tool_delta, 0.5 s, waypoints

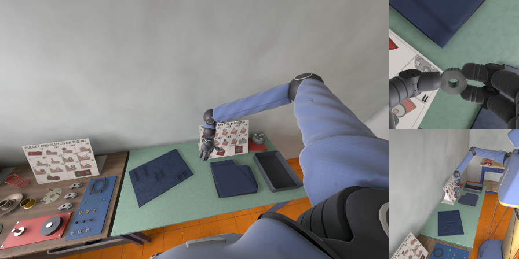R 91 817 567, 0 100 0, -67 0 -74, 23, tips 0 -26 159, 15 19 160, -15 19 160. Base. Camera 1735, 0 69 72, 100 0 0

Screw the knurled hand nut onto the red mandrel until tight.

R602378490500500428486t500508496i500493497m500493497 B500500500
